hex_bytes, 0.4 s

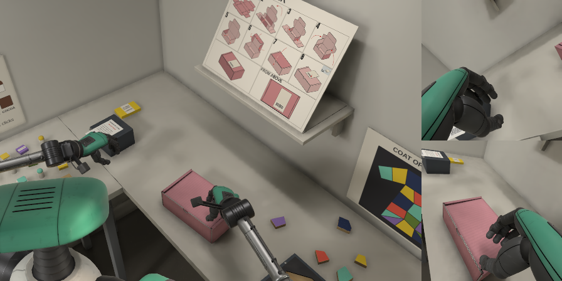R 2 1045 835, -33 93 17, 8 -15 99, 30, tips 15 25 124, 21 69 125, 4 69 125, -13 70 122, -28 72 109. L -315 1038 1051, 29 90 31, -58 43 -70, 28, tips 14 -25 125, 21 -68 125, 4 -68 126, -13 -69 121, -28 -71 109. Base. Camera 1972, 0 68 74, 100 0 0

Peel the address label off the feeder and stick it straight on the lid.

800800800800800800B088008008008008008008008008008008008008008008003FA808900A7F83A8A4B5B800800800800800800800800800800800800800800800800800800
